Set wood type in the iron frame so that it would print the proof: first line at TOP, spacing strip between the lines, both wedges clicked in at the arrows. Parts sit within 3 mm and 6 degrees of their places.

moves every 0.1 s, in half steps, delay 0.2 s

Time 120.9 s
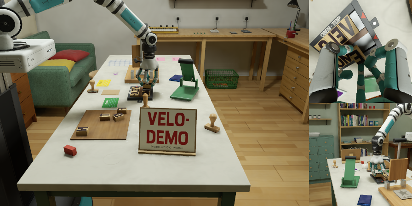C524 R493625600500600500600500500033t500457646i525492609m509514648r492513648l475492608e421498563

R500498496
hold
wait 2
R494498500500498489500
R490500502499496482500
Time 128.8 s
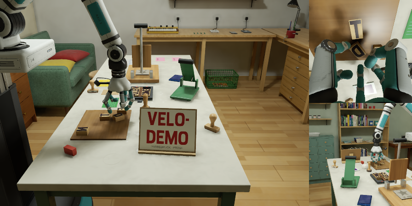C524 R462624518501600500582499557049t500447646i525492609m514518646r487518646l475492608e413472521

R500528500
R498526499
R498518499
R498510499
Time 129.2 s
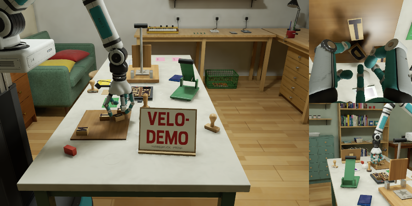C524 R463629518500600500582500557049t500447646i525492609m514518646r487518646l475492608e417476521

R498504499
hold
hold
Rt500510500m496495500r504495500
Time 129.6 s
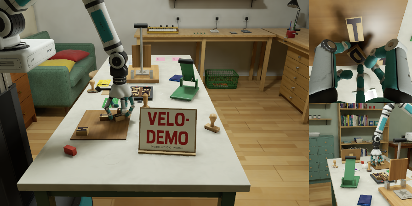C524 R463632518500600500582500557049t500447646i525492609m514518646r487518646l475492608e418477521

hold
Rm496495500r504495500
Rm497496500r503496500
Rt500503500m496495500r503495499
Rt500505500m497495500r504493499
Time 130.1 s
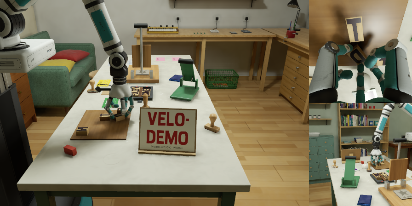C524 R463632518500600500582500557037t500456647i525492609m510514647r490514647l475492608e418477521

Rt500507499m496493498r504492498
Rt500509498m496492496r504492496
Rt500511497m497493496r503492495
Rt500513496m500495497r500495497
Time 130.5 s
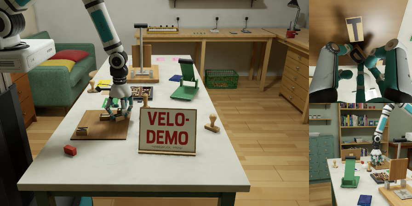C524 R463632518500600500582500557033t500455647i525492609m508512648r492512648l475492608e418477521

hold
hold
R498486499
R498470499
